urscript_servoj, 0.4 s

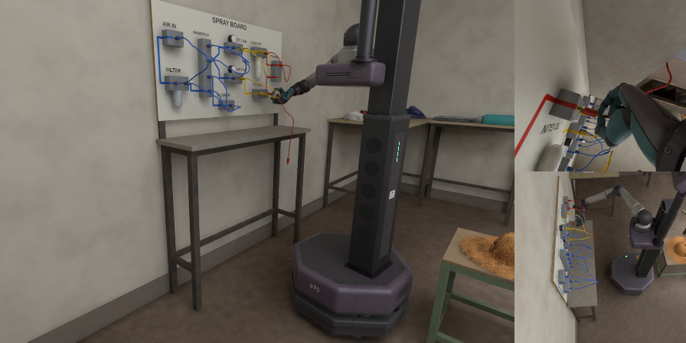R joints 56 91 56 59 5 73 77, 624 -79 980, 30 91 29, -11 34 -94, 0, tips 14 37 107, 19 52 108, 6 45 65, -10 42 58, -21 41 53. Torso joints 790. Base. Camera -649 1198 996, 71 -66 -25, -68 -74 2
servoj([0.9818, 1.5868, 0.9794, 1.0303, 0.0858, 1.2818, 1.3357])
rq_move(255)
set_thumb([0.014, 0.037, 0.107])
set_index([0.019, 0.052, 0.108])
set_middle([0.006, 0.045, 0.065])
set_ring([-0.010, 0.042, 0.058])
set_little([-0.021, 0.041, 0.053])
set_torso([0.790])
set_base([0.000, 0.000, 0.0000])

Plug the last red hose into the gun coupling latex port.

servoj([0.9984, 1.5618, 0.9641, 1.0655, 0.0804, 1.3084, 1.3477])
set_thumb([0.018, 0.042, 0.104])
set_index([0.020, 0.046, 0.105])
set_middle([0.006, 0.045, 0.063])
set_ring([-0.010, 0.043, 0.056])
set_little([-0.021, 0.042, 0.051])
set_base([0.000, 0.000, 0.0002])
